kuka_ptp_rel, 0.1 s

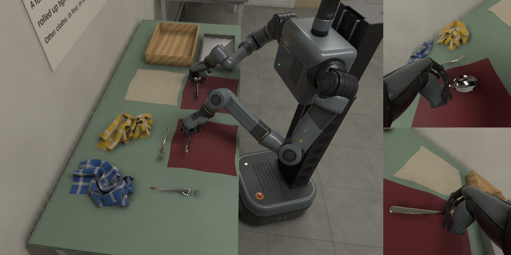R joints -3 50 -26 135 5 -97 82, 447 -287 34, 0 0 -100, 77 -64 0, 0, tips 17 37 107, 24 51 109, 6 44 66, -13 42 59. L joints 21 16 -39 110 -2 -90 49, 552 59 39, 1 0 -100, -100 -5 -1, 0, tips 17 -37 107, 24 -51 108, 6 -45 65, -13 -42 58. Torso joints 606. Base. Camera 729 864 963, -15 -66 -73, -98 21 1

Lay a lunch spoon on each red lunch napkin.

R: PTP_REL {A1 -0.46, A2 -0.02, A3 -0.09, A4 -0.38, A5 -0.39, A6 0.82, A7 0.23}
L: PTP_REL {A1 -0.31, A2 -0.01, A3 -0.22, A4 -0.27, A5 -0.22, A6 0.52, A7 0.19}
